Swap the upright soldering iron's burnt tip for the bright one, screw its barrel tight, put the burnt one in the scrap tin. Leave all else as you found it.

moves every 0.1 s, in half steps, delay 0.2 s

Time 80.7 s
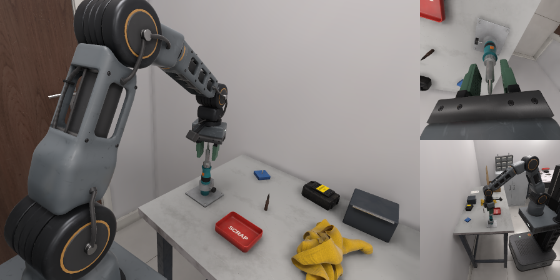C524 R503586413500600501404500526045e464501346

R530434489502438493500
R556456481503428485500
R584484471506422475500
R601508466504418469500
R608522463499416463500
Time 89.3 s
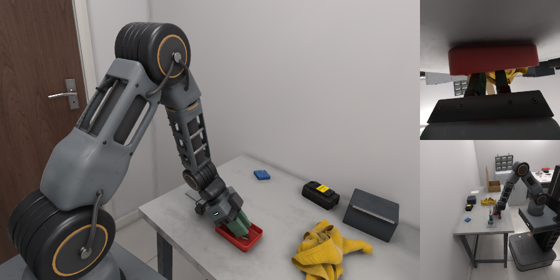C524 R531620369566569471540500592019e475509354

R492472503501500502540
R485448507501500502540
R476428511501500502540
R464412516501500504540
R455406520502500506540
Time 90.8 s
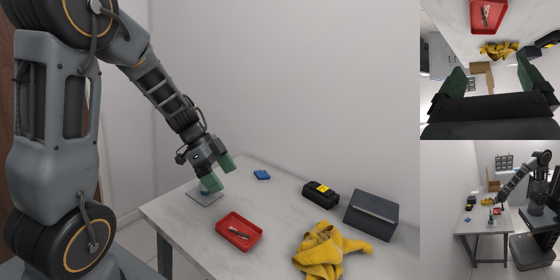C524 R515585376561575474540500592094e454496330

hold
hold
hold
hold
hold
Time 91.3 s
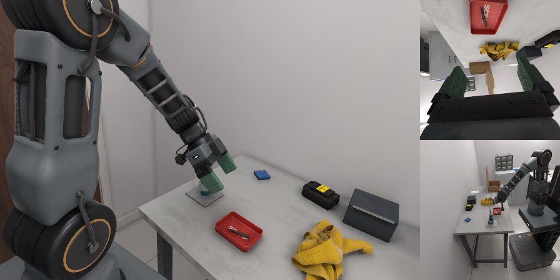C524 R515585376561575474540500592094e454496330

hold
hold
hold
hold
hold
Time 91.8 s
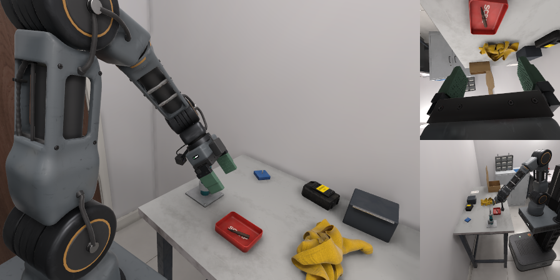C524 R515585376561575474540500592094e454496330

done
